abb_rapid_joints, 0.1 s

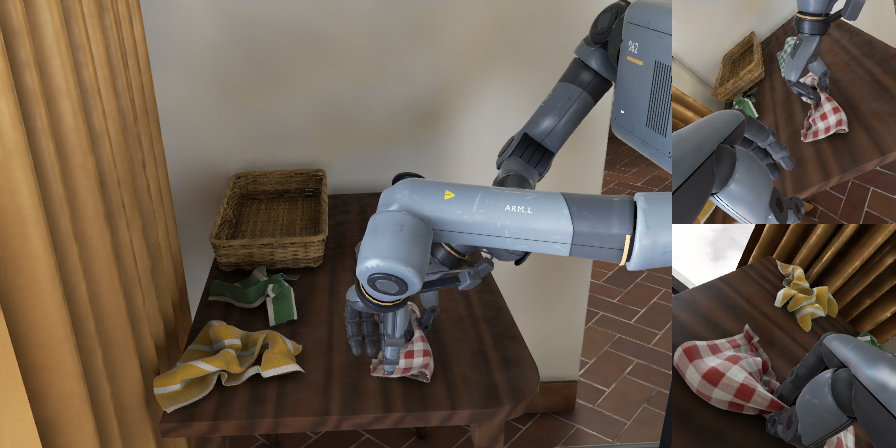R joints 34 9 -66 86 -2 -80 77, 520 97 26, 1 0 -100, 100 -1 1, 0, tips 16 31 124, 24 48 124, 6 48 125, -13 49 121. L joints 38 64 -35 84 106 -73 -65, 583 313 133, 1 0 -100, -18 98 0, 29, tips 17 -24 123, 26 -69 125, 6 -70 125, -15 -69 121. Torso joints 660. Base. Camera 647 1064 648, -1 -92 -40, -100 3 -4
T_ROB_R: MoveAbsJ [34.1,9.2,-66.3,86.3,-1.9,-79.5,76.8], vmax, fine, tool0;
T_ROB_R: g_MoveTo 0.4;
T_ROB_R: Set_thumb [15.9,31.1,124.0];
T_ROB_R: Set_index [23.5,47.6,123.9];
T_ROB_R: Set_middle [5.6,48.3,125.1];
T_ROB_R: Set_ring [-12.7,48.6,121.0];
T_ROB_L: MoveAbsJ [38.3,64.4,-35.3,84.0,105.7,-73.3,-65.2], vmax, fine, tool0;
T_ROB_L: g_MoveTo 29.4;
T_ROB_L: Set_thumb [16.7,-23.7,123.4];
T_ROB_L: Set_index [25.6,-69.5,124.8];
T_ROB_L: Set_middle [5.6,-69.7,124.7];
T_ROB_L: Set_ring [-14.6,-69.4,121.2];
Set_torso [659.6];
Set_base [0.0,0.0,0.0];

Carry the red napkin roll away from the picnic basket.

T_ROB_R: MoveAbsJ [34.0,9.3,-66.3,86.4,-1.9,-79.6,76.8], vmax, fine, tool0;
T_ROB_R: g_MoveTo 21.6;
T_ROB_R: Set_thumb [16.9,22.1,124.0];
T_ROB_R: Set_index [25.5,67.6,125.9];
T_ROB_R: Set_middle [5.6,71.3,126.1];
T_ROB_R: Set_ring [-14.7,74.6,123.0];
T_ROB_L: g_MoveTo 29.6;
T_ROB_L: Set_thumb [16.8,-23.7,124.1];
T_ROB_L: Set_index [25.5,-69.4,124.8];
T_ROB_L: Set_middle [5.6,-69.8,124.7];
T_ROB_L: Set_ring [-14.7,-68.6,121.2];
